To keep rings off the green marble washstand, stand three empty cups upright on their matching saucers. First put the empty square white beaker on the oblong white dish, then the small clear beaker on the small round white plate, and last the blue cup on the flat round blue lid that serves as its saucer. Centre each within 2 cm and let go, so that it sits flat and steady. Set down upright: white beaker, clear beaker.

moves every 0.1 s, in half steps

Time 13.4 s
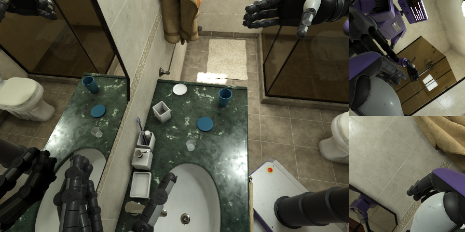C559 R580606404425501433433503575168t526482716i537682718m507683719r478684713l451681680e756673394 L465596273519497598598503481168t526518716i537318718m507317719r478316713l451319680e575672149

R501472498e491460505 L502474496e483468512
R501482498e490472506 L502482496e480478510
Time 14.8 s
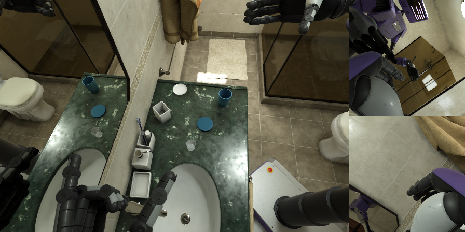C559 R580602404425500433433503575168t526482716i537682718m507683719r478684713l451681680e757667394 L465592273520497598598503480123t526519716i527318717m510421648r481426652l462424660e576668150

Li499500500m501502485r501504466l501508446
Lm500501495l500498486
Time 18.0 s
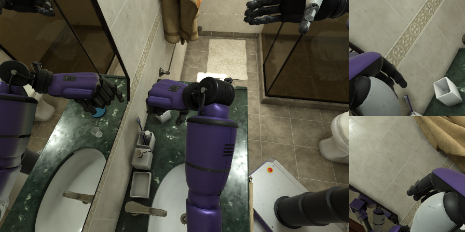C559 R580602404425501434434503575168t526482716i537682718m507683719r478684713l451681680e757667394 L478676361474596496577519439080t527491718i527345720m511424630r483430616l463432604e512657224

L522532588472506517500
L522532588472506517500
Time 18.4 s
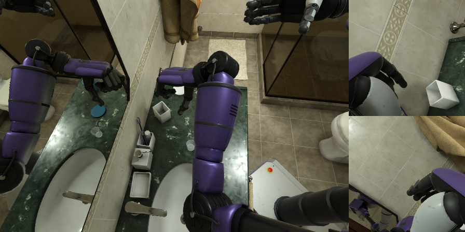C559 R580602404425501434434503575168t526482716i537682718m507683719r478684713l451681680e757667394 L480682377463590476574513434080t527491718i527345720m511424630r483430616l463432604e516654254

L520536587474506517500
L517540586474508517500e540468621
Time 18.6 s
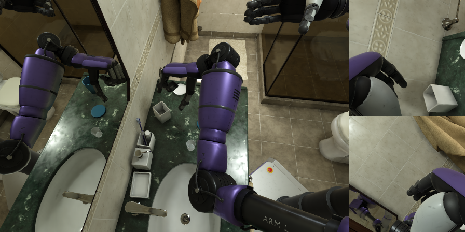C559 R580602404425501434434503575168t526482716i537682718m507683719r478684713l451681680e757667394 L482687388456582462573508432080t527491718i527345720m511424630r483430616l463432604e520651268

L514544582476508517500e546466613
L507552570476508517500e549466601
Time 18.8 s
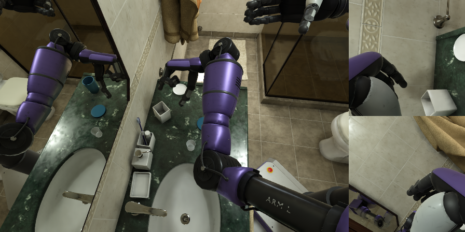C559 R580602404425501434434503575168t526482716i537682718m507683719r478684713l451681680e757668394 L482690394452575455572505431080t527491718i527345720m511424630r483430616l463432604e525647282

L496560554479510516500e544466585
L485556522484510515500e529480550
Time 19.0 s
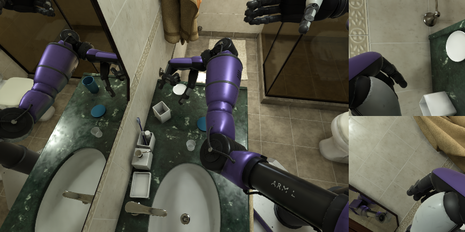C559 R580602405425501434434503575168t526481716i537682718m507683719r478684713l451681680e757667394 L481697401446564445572500430080t527491718i527345720m511424630r483430616l463432604e530643293

L479544492490510511500
L484526481498510504500
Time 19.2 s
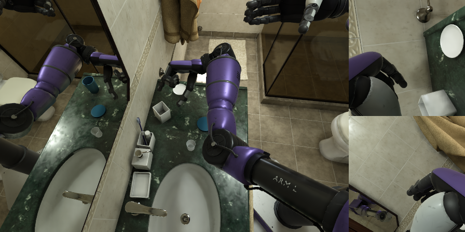C559 R580602405425500433434503575168t526482716i537682718m507683719r478684713l451681680e757667394 L479700400443559442571499429080t527491718i527345720m511424630r483430616l463432604e533642296

hold
hold
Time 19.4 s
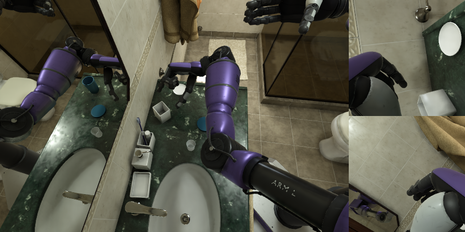C559 R580601404425501433433503574168t526482716i537682718m507683719r478684713l451681680e757667394 L478702399442559445569500427080t527491718i527345720m511424630r483430616l463432604e531643293

hold
L481526480503500499500t500498500i500501500
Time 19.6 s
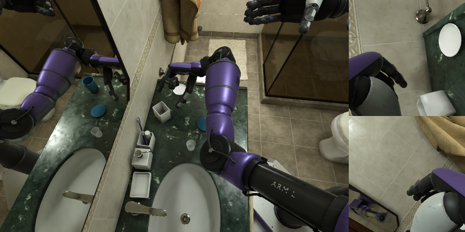C559 R580602405425500433433503575168t526482716i537682718m507683719r478684713l451681680e757667394 L478702399441560446568500427080t527491718i527345720m511424630r483430616l463432604e530643292

L463550462t500496500i500504500
L454562453
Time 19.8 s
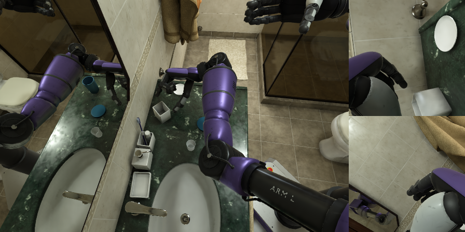C559 R580602404425500433433503575168t526482716i537682718m507683719r478684713l451681680e757667394 L473709395442560445569500427076t527488718i527348720m511424630r483430616l463432604e529645288

L460554459503502499500t500496500i500504500
L475536473t500496500i500504500
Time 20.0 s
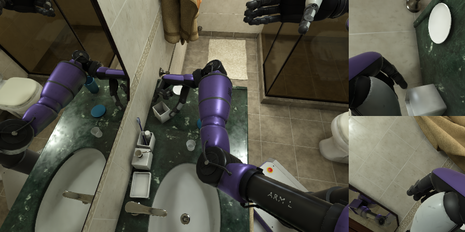C559 R580602404425501433433503575168t526482716i537682718m507683719r478684713l451681680e757667394 L469715391442561446568500427073t527486718i527350720m511424630r483430616l463432604e527648284

L488518483i500504500
L494508490t499496500i499504500
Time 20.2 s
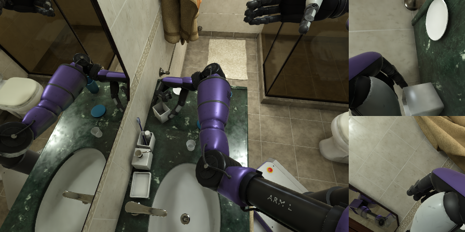C559 R580602404425500433433503575168t526481716i537682718m507683719r478684713l451681680e757667394 L468716390442561447568501427070t527484718i527353720m511424630r483430616l463432604e527649282

L495506493t499496500i499504500
L496504494t500496500i500504500
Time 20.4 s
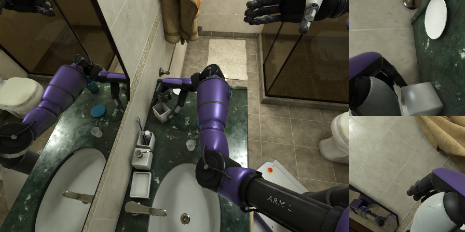C559 R580602404425501433433503575168t526482716i537682718m507683719r478684713l451681680e757667394 L467717389442561447568501427066t526482718i526355720m511424630r483430616l463432604e526649281

Lt500496500i500504500
Lt500496500i500505500
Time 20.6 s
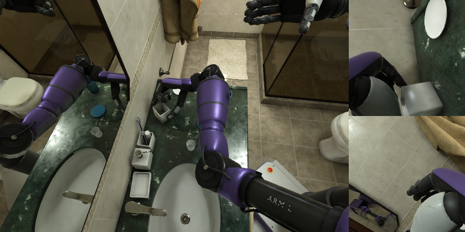C559 R580602404425500433433503575168t526482716i537682718m507683719r478684713l451681680e757667394 L467717389442561447568501427062t526479718i526358720m511424630r483430616l463432604e526649281

Lt500496500i500505500
Lt500496500i501505500
